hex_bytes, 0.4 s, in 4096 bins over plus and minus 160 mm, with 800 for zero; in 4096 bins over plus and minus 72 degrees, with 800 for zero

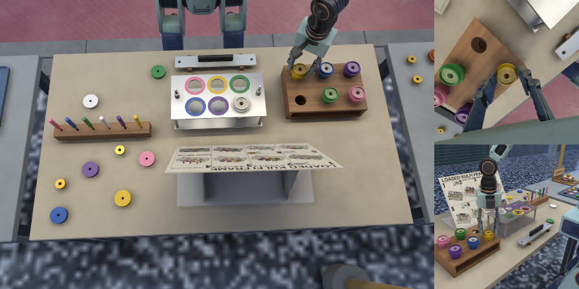R 269 913 563, 0 100 0, -87 0 49, 50. Base. Camera 1022, 1 95 32, 100 -1 0

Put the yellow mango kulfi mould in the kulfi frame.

804802617800800800B0B800800800
